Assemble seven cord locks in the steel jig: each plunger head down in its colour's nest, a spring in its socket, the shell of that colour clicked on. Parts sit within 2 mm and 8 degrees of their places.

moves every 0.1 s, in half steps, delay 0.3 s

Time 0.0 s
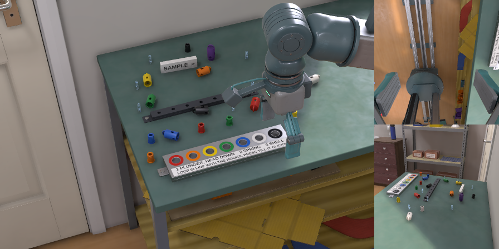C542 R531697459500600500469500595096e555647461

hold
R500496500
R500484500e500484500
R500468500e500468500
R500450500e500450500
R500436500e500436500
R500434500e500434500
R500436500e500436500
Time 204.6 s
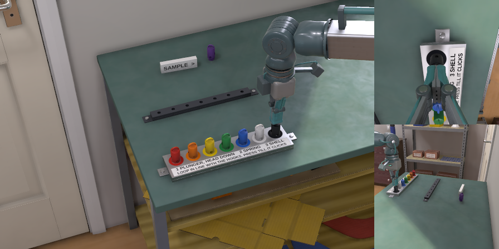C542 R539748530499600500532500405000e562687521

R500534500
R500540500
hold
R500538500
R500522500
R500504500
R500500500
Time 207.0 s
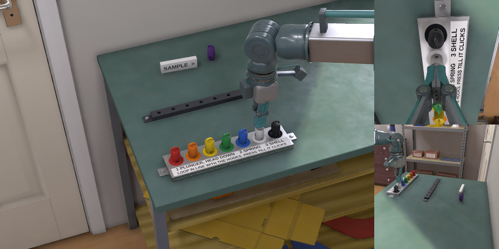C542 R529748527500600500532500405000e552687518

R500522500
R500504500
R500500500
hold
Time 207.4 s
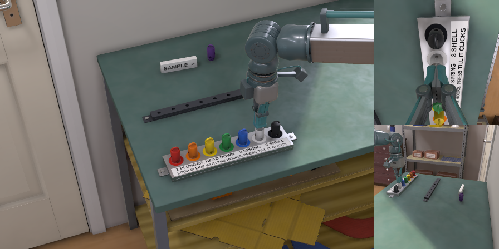C542 R529748527499600501532501405000e552688518

hold
hold
R500492500
R499486498
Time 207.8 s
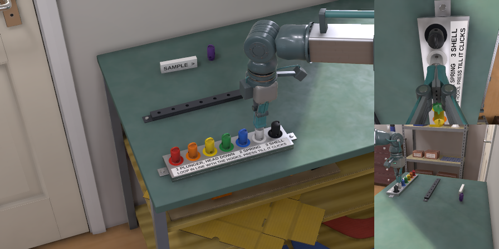C542 R529748527500600500532500405000e552687518

R481482493
R461486486
R445494481
R442504481
R459512485
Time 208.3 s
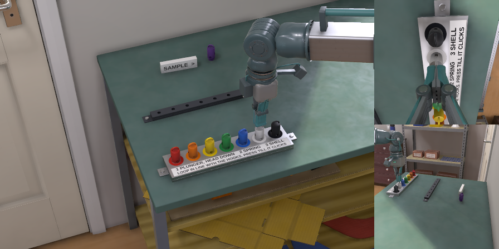C542 R529746527500600500532500405000e552686518

R478520493
R492528497
R497532500
R500536500
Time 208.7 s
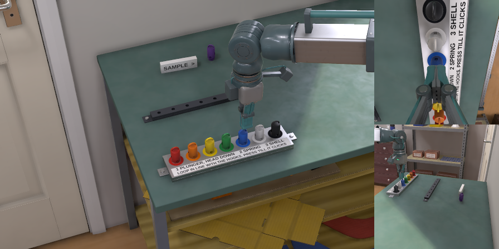C542 R520746524500600500532500405000e543686516

R500542500
R500544500
R499540498
R497522500
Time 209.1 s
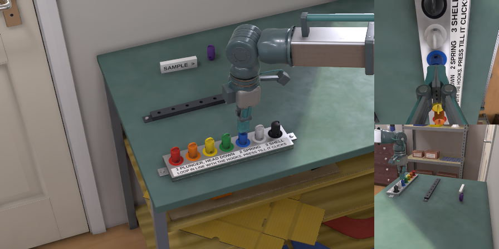C542 R519748524499600500532501405000e542688516

R497504500
R497500500
R500500500
hold
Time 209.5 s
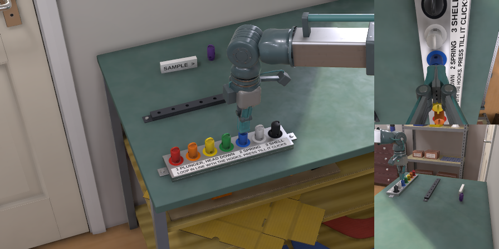C542 R519748524499600501532501405000e543688516

hold
R500494500
R496486498
R481482493
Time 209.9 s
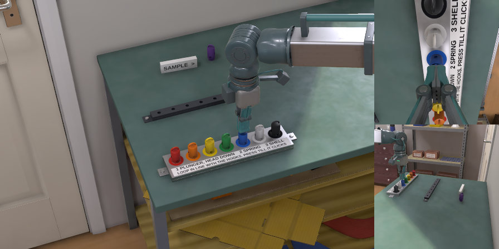C542 R519748524500600500532500405000e543687516

R461484486
R446494483
R442504481
R457514487
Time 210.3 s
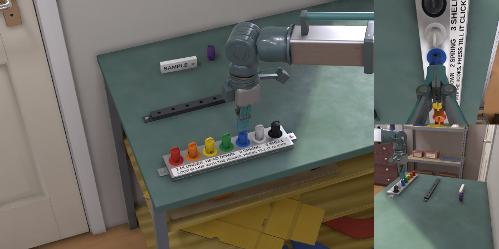C542 R518746523500600500532500405000e542686516

R478522493
R492528497
R499532498
R500536500
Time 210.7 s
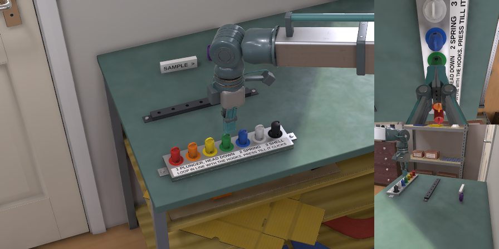C542 R510746521500600500532500405000e534686513

R500542500
R500544500
R499540498
R497522500
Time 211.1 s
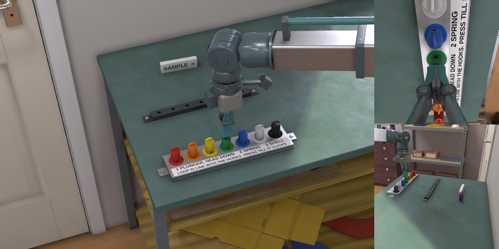C542 R509748520499600500532500405000e533688513

R497504500
R497500500
hold
R500500500
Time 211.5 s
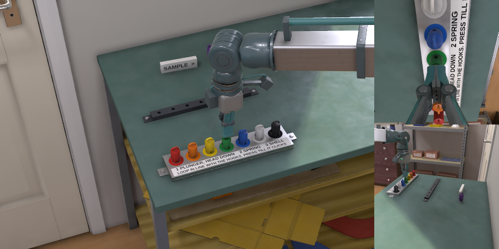C542 R509748520499600501532501405000e533688513

hold
hold
R500492500
R497486500
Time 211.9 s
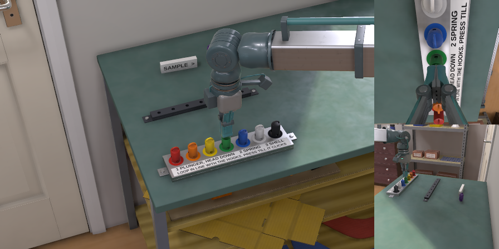C542 R509748520500600500532500405000e533687513

R481482493
R463486487
R448494482
R445504481
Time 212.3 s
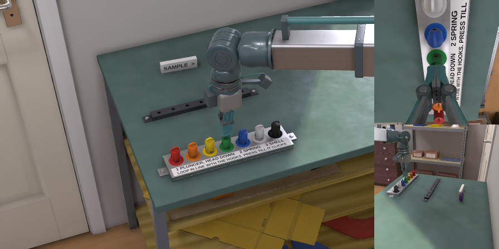C542 R509747520500600500532500405000e533687513

R460514487
R478522493
R492528497
R497532500
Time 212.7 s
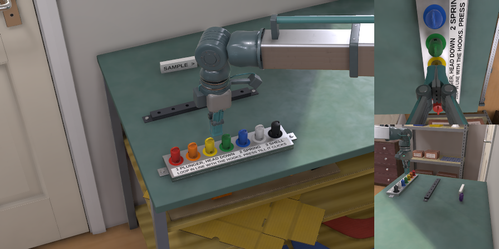C542 R502746518500600500532500405000e526685511

R500536500
R500544500
hold
R500542500
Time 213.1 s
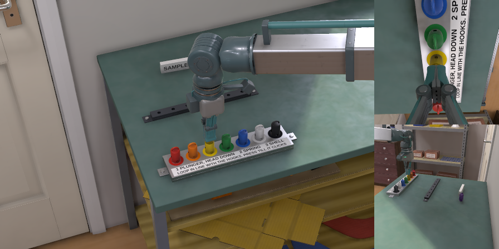C542 R499748517500600500532500405000e523688511

R500522500
R500504500
R500500500
hold
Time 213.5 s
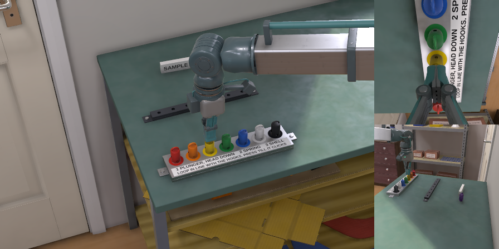C542 R499748517499600501532501405000e523688511

hold
hold
R500492500
R496484498
R481482493
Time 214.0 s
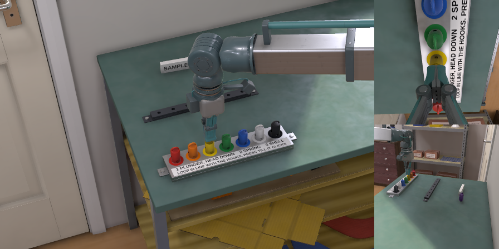C542 R499748517500600500532500405000e523688511

R461486486
R446496480
R443504480
R459512485
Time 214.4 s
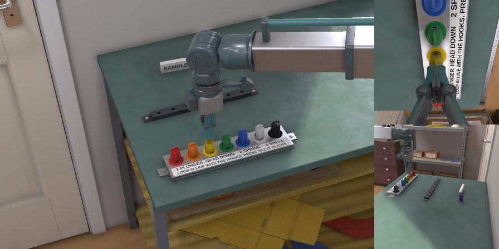C542 R498746516500600500532500405000e523686510

R476520494
R492528497
R497534500
R500538500
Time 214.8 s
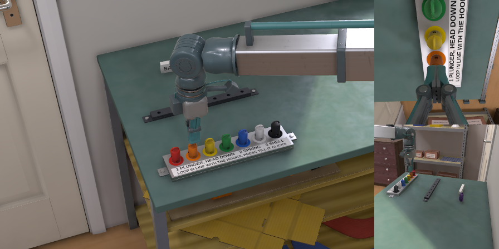C542 R490747513500600500532500405000e514686508

R500546500
R500546500
R499542498
R499524498
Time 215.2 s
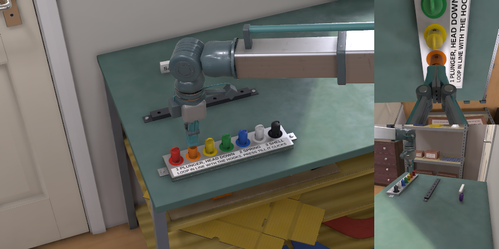C542 R489748513499600500532501405000e513688508

R499504498
R500500500
R500500500
hold
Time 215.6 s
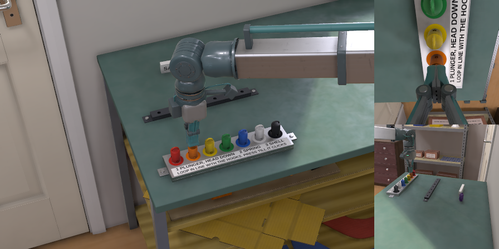C542 R489748513499600500532501405000e513688508

hold
R500492500
R496486498
R481482493
R463486487
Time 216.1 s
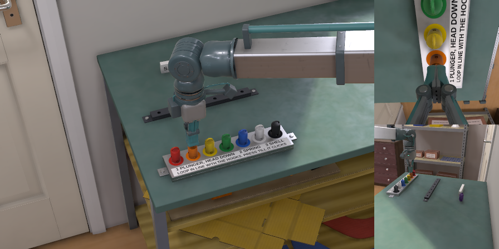C542 R489748513500600500532500405000e513688508

R446494483
R442504481
R457512487
R476520494
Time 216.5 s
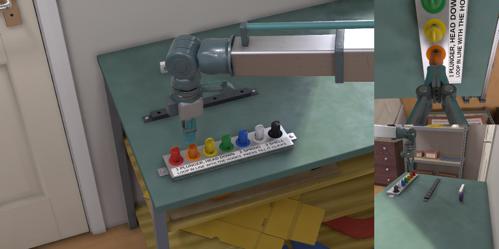C542 R487746512500600500532500405000e511686507

R493528498
R499534498
R500538500
R500546500
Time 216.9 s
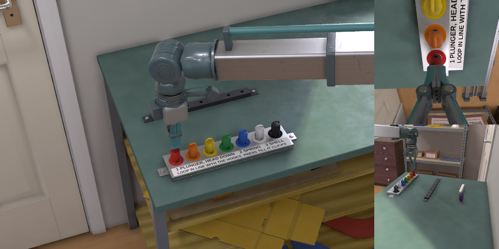C542 R479747510500600500532500405000e504687505

R500546500
R500542500
R500524500
R500504500
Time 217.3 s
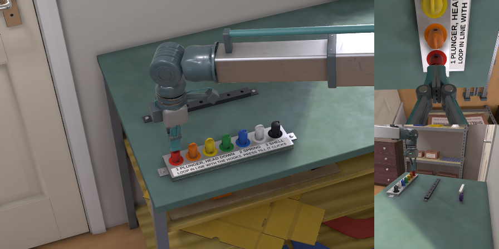C542 R479748510499600500532501405000e503689505

R500500500
hold
hold
hold
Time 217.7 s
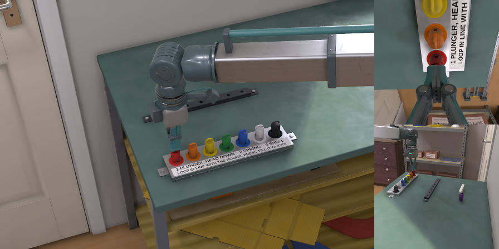C542 R479748510499600500532501405000e503688505

R500494500500500500530
R500486500
R500464500
R500444500
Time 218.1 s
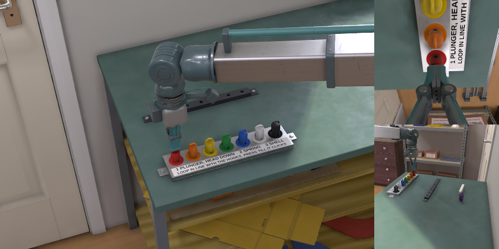C542 R479748510500600500532500405000e503688505

R500422500
R500412500
R500410500
R500414500
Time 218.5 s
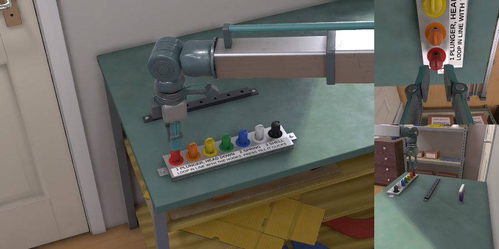C542 R479744510500600500532500405027e504684505

R500434500
R500454500
R500476500
hold
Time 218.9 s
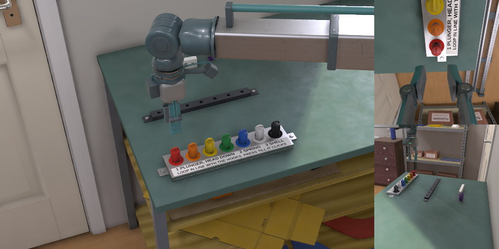C542 R479729510500600500532500405030e504671505

hold
hold
hold
hold
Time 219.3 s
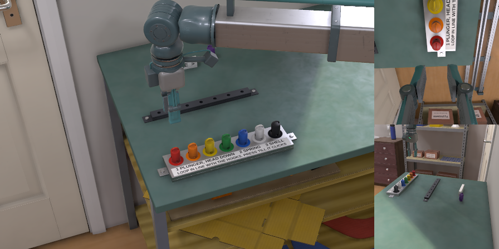C542 R479723510500600500532500405030e504666505

hold
hold
hold
hold
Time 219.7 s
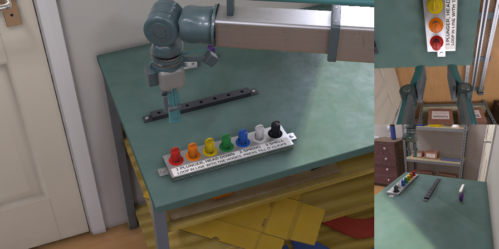C542 R479723510500600500532500405030e504666505

hold
hold
hold
hold
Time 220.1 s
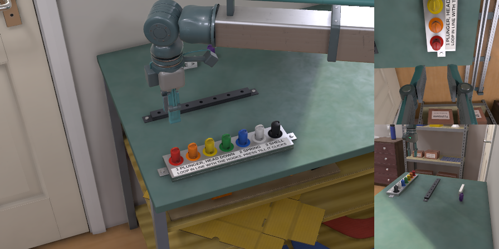C542 R479723510500600500532500405030e504666505

done
